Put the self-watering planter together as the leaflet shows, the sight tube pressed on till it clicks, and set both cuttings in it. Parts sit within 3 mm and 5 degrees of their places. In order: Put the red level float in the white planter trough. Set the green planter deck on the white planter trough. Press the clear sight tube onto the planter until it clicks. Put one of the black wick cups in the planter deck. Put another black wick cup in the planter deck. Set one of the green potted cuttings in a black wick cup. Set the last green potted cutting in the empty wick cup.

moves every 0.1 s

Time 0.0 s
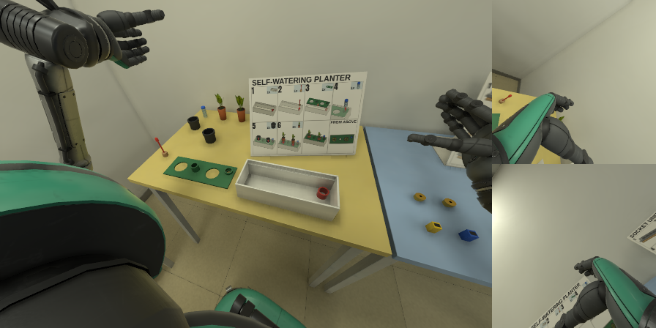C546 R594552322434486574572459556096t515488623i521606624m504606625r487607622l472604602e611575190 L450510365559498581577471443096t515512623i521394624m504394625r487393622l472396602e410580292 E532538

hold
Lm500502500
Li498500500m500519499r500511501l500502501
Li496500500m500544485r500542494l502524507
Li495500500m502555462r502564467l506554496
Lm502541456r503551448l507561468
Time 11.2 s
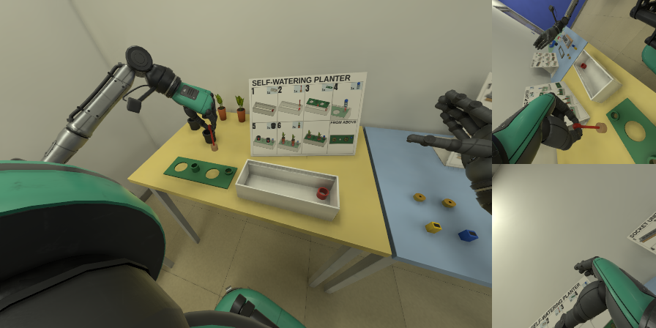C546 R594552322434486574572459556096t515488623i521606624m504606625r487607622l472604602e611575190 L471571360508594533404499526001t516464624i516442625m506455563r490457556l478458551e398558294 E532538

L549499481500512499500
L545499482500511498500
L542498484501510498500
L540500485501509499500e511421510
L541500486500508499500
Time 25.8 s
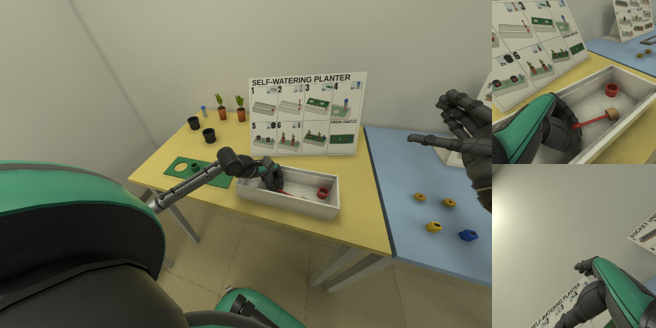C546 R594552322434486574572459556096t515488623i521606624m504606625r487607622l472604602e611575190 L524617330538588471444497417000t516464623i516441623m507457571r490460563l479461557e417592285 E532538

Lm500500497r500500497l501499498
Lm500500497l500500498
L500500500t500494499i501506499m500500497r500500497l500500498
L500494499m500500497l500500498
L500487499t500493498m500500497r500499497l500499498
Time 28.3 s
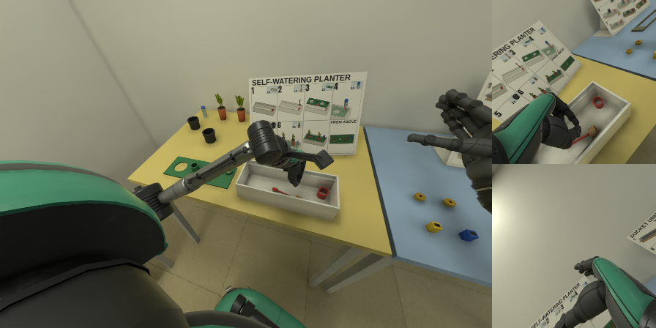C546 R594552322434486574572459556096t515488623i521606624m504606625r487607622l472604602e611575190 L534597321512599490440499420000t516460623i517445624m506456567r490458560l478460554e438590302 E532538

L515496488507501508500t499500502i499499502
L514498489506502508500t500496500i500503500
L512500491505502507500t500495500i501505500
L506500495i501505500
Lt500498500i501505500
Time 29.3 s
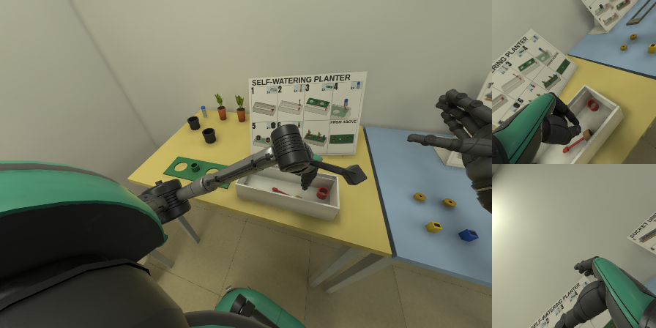C546 R594552322434486574572459556096t515488623i521606624m504606625r487607622l472604602e611575190 L539596317504600497439500421000t515458624i516445625m506456574r490459565l478461559e445590304 E532538

L487502509491498487500r500500501
L486502510490498486500i499495500
L486502510489498486500
L487503510489498486500
L488504509490498487500
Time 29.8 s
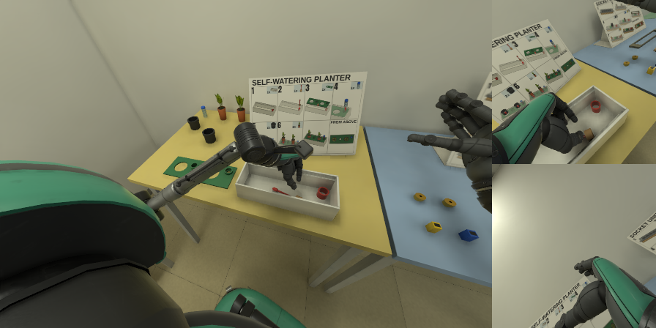C546 R594552322434486574572459556096t515488623i521606624m504606625r487607622l472604602e611575190 L533598322530592477442499419009t515470624i515437625m506456575r490460566l478461560e428591296 E532538

L490505508491498488500
L492507507492499489500
L493510506495499492500
L494514504497499496500
L496518502
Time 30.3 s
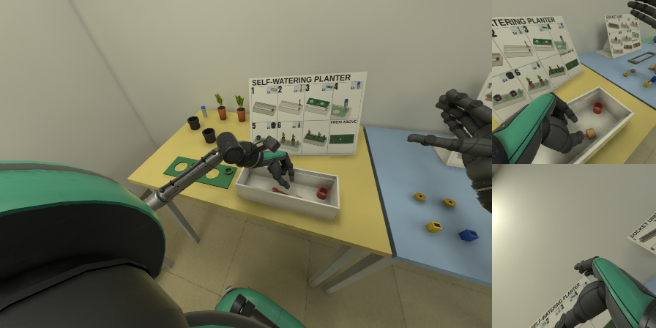C546 R594552322434486574572459556096t515488623i521606624m504606625r487607622l472604602e611575190 L529602325545583467443498418009t515470624i515437625m506456575r490460566l478461560e420592288 E532538

L498521501
L499523500
L499523499
L500522499
L500519500
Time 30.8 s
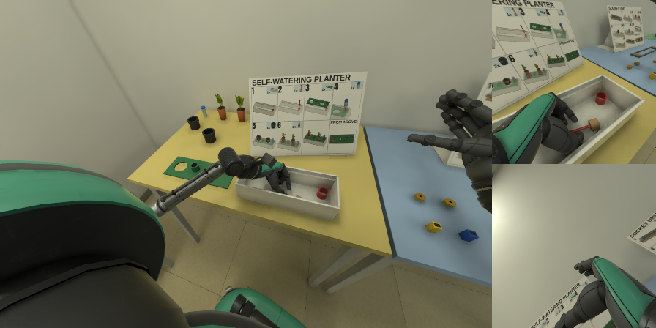C546 R594552322434486574572459556096t515488623i521606624m504606625r487607622l472604602e611575190 L529614325545582466443498418009t515470624i515437625m506456575r490460566l478461560e418594283 E532538

L500510500
hold
hold
L500501499503500497500t500498500i500501500
L501503499506500495500t500494499i501506499m500500498r500500499l501500499
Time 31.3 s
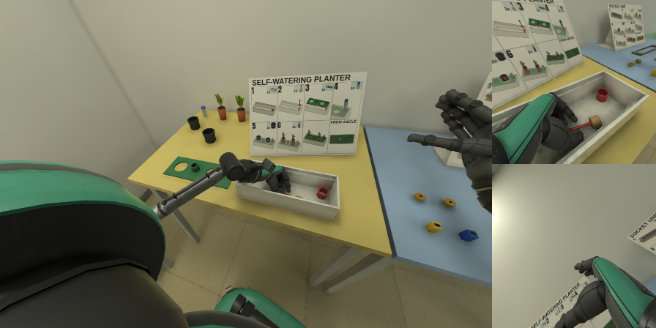C546 R594552322434486574572459556096t515488623i521606624m504606625r487607622l472604602e611575190 L529617326547582468443500418008t515470624i515437625m506456575r490460566l478461560e418594281 E532538

Lt501490497i502510497m500500497r500500497l501500497
Lt500489497i502511497m500500497
Lt498503501i499497501m500501501r500500501l500500501
Lt498504501i499497501
Lt499500500i500502499m500501500r499500500l500500501
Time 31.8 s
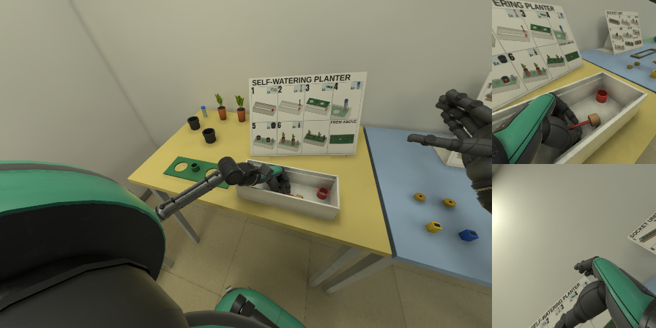C546 R594552322434486574572459556096t515488623i521606624m504606625r487607622l472604602e611575190 L529617326549582471443505418000t517462623i516442625m506457573r490460565l479461558e417594280 E532538

Lt499494498i501509497m500500497r500500497l500500497
Ll501500497
Lt499494498m500500497r500500497
Lm500500497r500500497l501499498
Lm500500497l500500498
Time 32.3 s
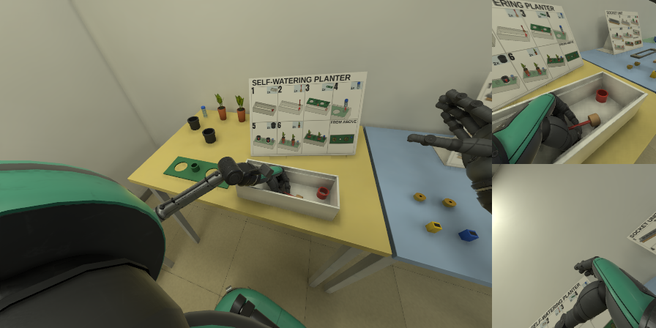C546 R594552322434486574572459556096t515488623i521606624m504606625r487607622l472604602e611575190 L529617326549582471443505418000t517462623i516445624m507457570r490460562l479460556e417594280 E532538

Lm500500497r500500497l500500498
Lm500500497r500499497l500500498
L500497500
L500494500m500500497r500499498l500499498
L501491500t500494498
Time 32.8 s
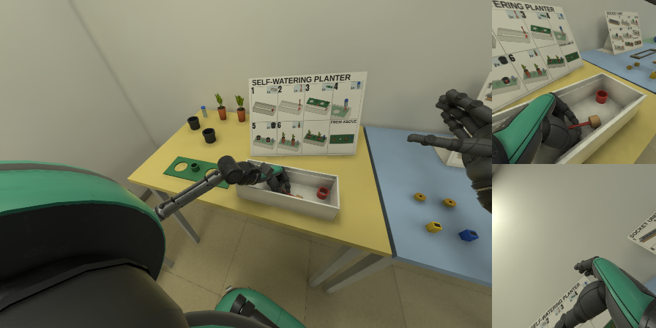C546 R594552322434486574572459556096t515488623i521606624m504606625r487607622l472604602e611575190 L529616325549582471443504418000t516461622i516445624m507456565r490459557l479460552e417594280 E532538

L500491500t500497500i500502500m500499498r499499499
L500491500t501500500i500499500r499498499l500499500
L500492500m500499501r499499501l500500501
L500495500t500499500i500502500m500500502
Lr500500502
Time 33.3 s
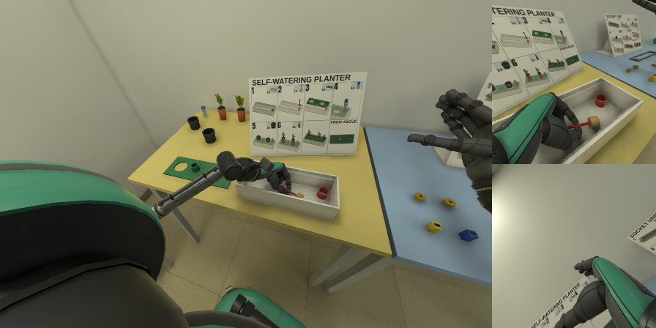C546 R594552322434486574572459556096t515488623i521606624m504606625r487607622l472604602e611575190 L529612326549582471443505418000t516462623i516443625m507456565r490458558l478459553e417594281 E532538

L500499500m500500502r500500501l501500501
Lt500497499
L500497500t501497499
L500486500
L500473501i501503499r500500501
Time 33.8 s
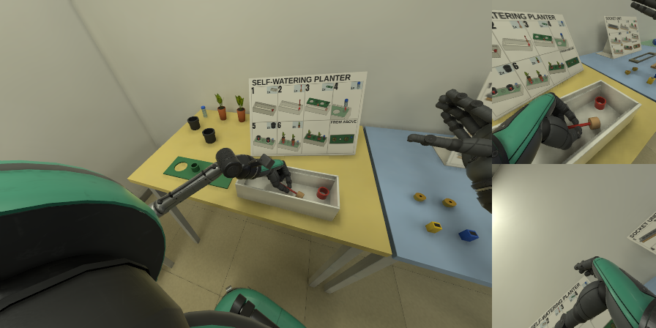C546 R594552322434486574572459556096t515488623i521606624m504606625r487607622l472604602e611575190 L529610326549582471443505418000t516462623i516443625m507455566r490458559l479459553e417593282 E532538

L498467502501500500500
L496466504503502500500i500503499
L492469508507505502500
L488471511511508503500
L486472514513510504500
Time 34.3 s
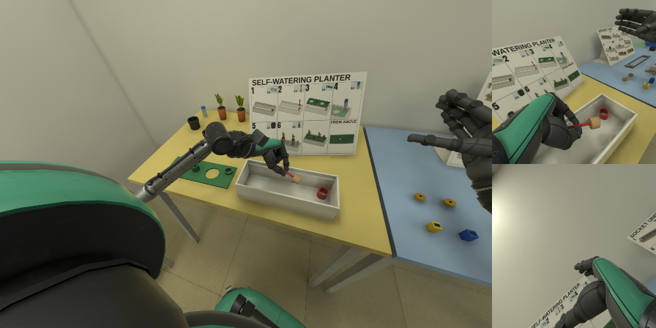C546 R594552322434486574572459556096t515488623i521606624m504606625r487607622l472604602e611575190 L526593329546586477438512422000t516462623i516444625m507455566r490458560l479459554e416588290 E532538

L484473515514511504500
L481475517515511504500
L480479518515511504500
L481484517514510504500
L483489515514510503500
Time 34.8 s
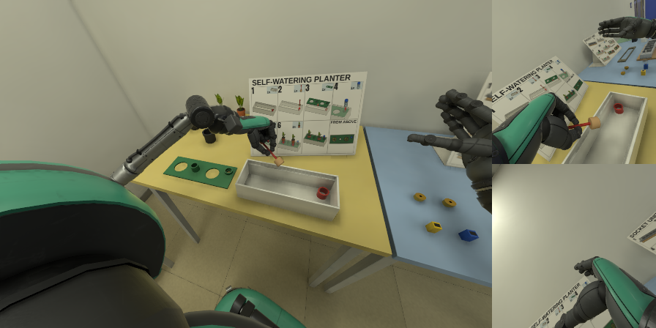C546 R594552322434486574572459556096t515488623i521606624m504606625r487607622l472604602e611575190 L515581340535594495422526444000t516462623i516444625m507455566r490458560l479459554e409577295 E532538

L486493513514510503500
L487495511515510504500
L487497511515511504500
L486498512514511504500
L485498512514510504500
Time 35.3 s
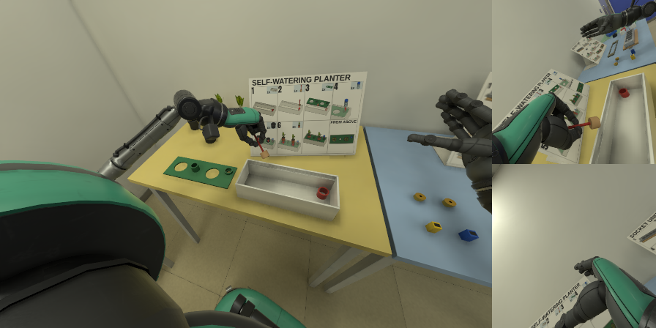C546 R594552322434486574572459556096t515488623i521606624m504606625r487607622l472604602e611575190 L508579346530595513412533466000t517462623i516444625m507455566r490458560l479459554e405574293 E532538

L485499512515510504500
L485500513515510504500
L485501513514510505500
L485502512514510505500
L485503511515511504500
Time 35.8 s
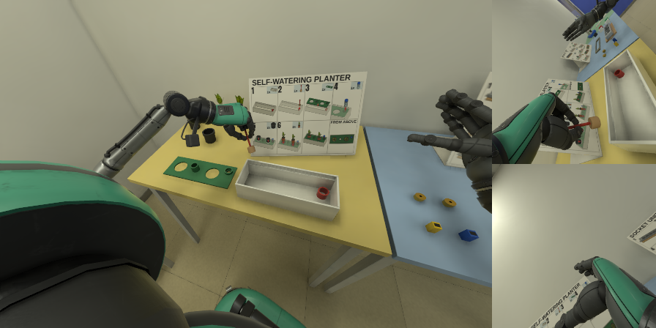C546 R594552322434486574572459556096t515488623i521606624m504606625r487607622l472604602e611575190 L499579355527589536405531495000t517462623i516444625m507455566r490458560l479459554e403574290 E532538

L486504511515511504500
L486504511514510504500
L485506512514510505500
L482510515514510505500
L478517519515510504500
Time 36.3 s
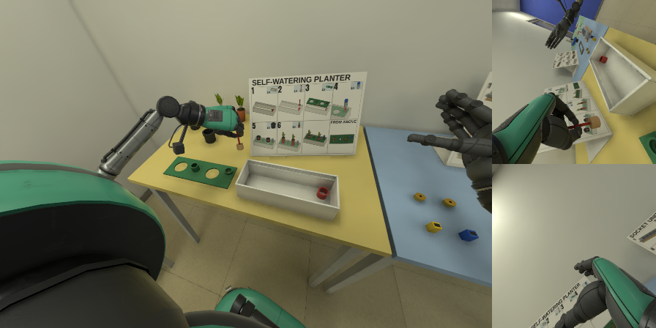C546 R594552322434486574572459556096t515488623i521606624m504606625r487607622l472604602e611575190 L491582361529581552404522519000t517462623i516444625m507455566r490458560l479459554e402577286 E532538

L475523521515511504500
L476528520514511504500
L480529517514510504500
L484528512511507504500
L488525509508505503500
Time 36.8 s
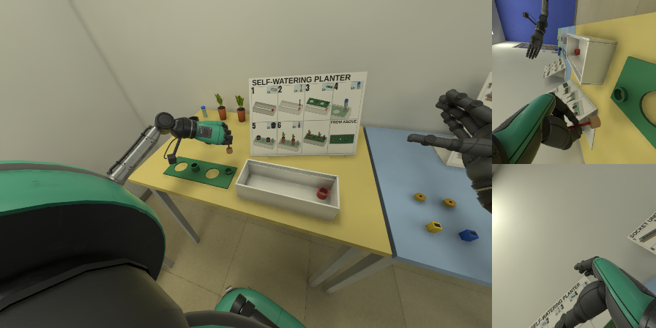C546 R594552322434486574572459556096t515488623i521606624m504606625r487607622l472604602e611575190 L480597372535567565409508541000t517462623i516444625m507455566r490458560l479459554e405582281 E532538

L493525506
L496524503
L498515501
L499505500
L500500500
hold
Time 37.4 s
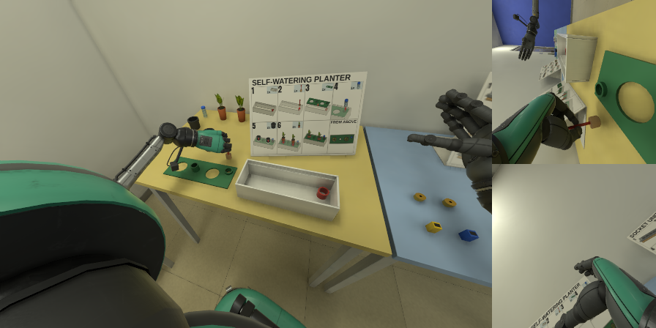C546 R594552322434486574572459556096t515488623i521606624m504606625r487607622l472604602e611575190 L478605374536566566410506542000t517462623i516444625m507455566r490458560l479459554e406585280 E532538

hold
hold
L500503499503501499500
L500507499506501498500
L499507499505500497500
L499505499504499498500
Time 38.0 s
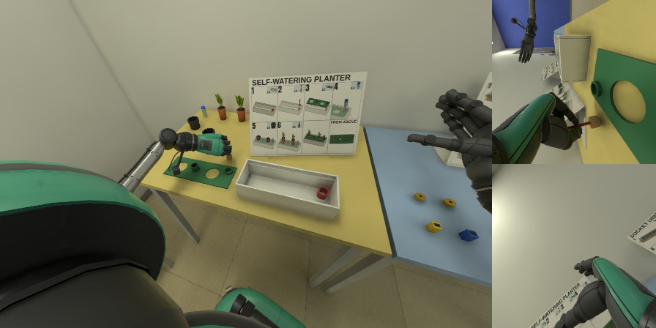C546 R594552322434486574572459556096t515488623i521606624m504606625r487607622l472604602e611575190 L478607374538561570410507543000t517462623i516444625m507455566r490458560l479459554e408588277 E532538

L499505500
L500504500
hold
hold
Lt501498500
L500501500t500499500i500501500
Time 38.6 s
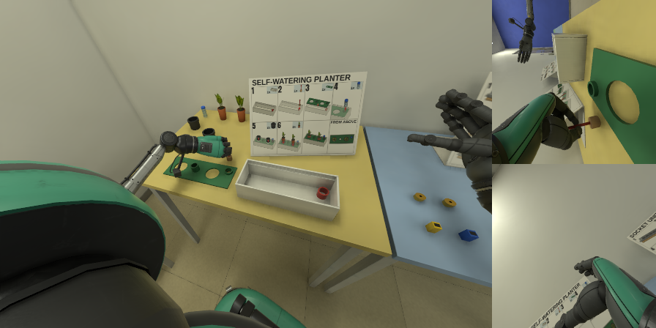C546 R594552322434486574572459556096t515488623i521606624m504606625r487607622l472604602e611575190 L478609374538559571410506543000t516462623i516444625m507455566r490458560l479459554e408589276 E532538

Lt500501500i500499500
Li500499500
Lt500502500i500498500
Lt500503500i499497500
Lt500506500i499493500m500500501r500500501l500500501
Lt499511500i499489500m500501503r500500502
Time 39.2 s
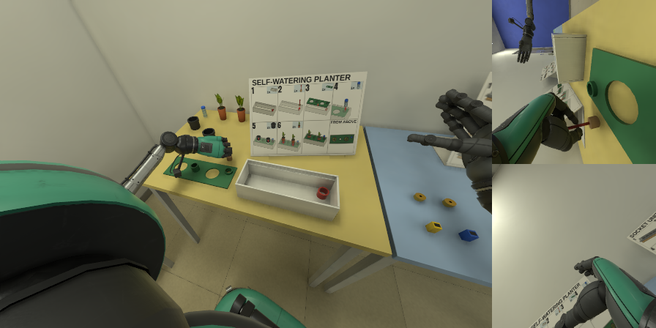C546 R594552322434486574572459556096t515488623i521606624m504606625r487607622l472604602e611575190 L478609374538559571410506543002t516465623i516441625m507455567r490458560l479459554e408589276 E532538

Lt499510501m500501504r500500503l500501502
Li500494501m499501505
Lt500504501r500500502l500500502
Li500499500r500500502l500500502
Lt500501500m500500502
Ll500500502
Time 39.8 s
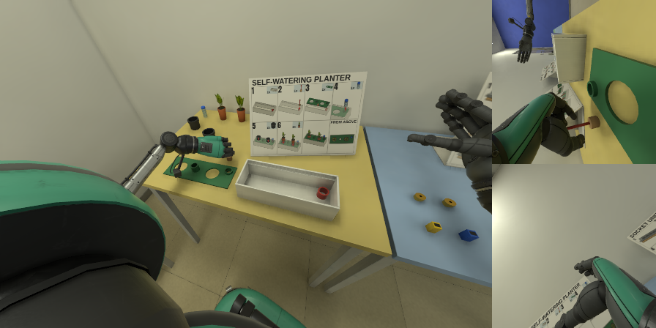C546 R594552322434486574572459556096t515488623i521606624m504606625r487607622l472604602e611575190 L478609374538559571410506543018t515477624i515430625m506457574r490458564l478460558e408589276 E532538

Lr500501501
hold
Lr500501501l501501501
Lr500501501
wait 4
L499499499
L497497494
L495494489
L496492491497501502500
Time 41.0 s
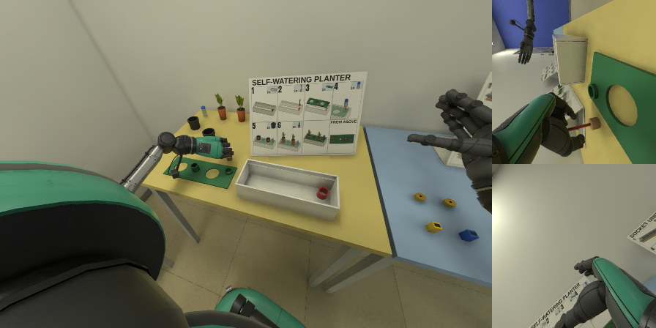C546 R594552322434486574572459556096t515488623i521606624m504606625r487607622l472604602e611575190 L477608371538559571410506543018t515477624i515430625m506457574r490460566l479461559e407589273 E532538

L498492496493501504500
L500491500490501506500
L501489501488502507500
L502487502487502507500
L502486502486501508500e494472530
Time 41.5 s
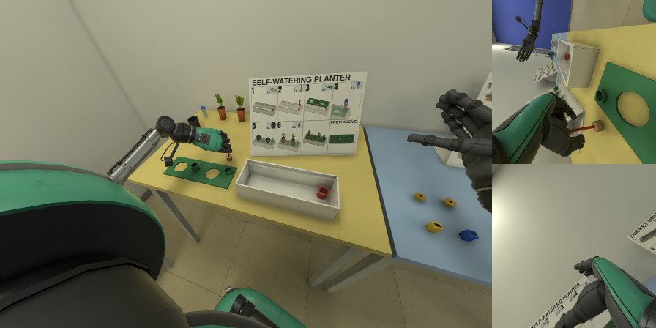C546 R594552322434486574572459556096t515488623i521606624m504606625r487607622l472604602e611575190 L477603370532575558410504544018t515477624i515430625m506457574r490460566l479461559e404580283 E532538

L502487503486501509500
L502487503486502509500
L502489505487501507500
L503492507489501506500
L505497509491501506500
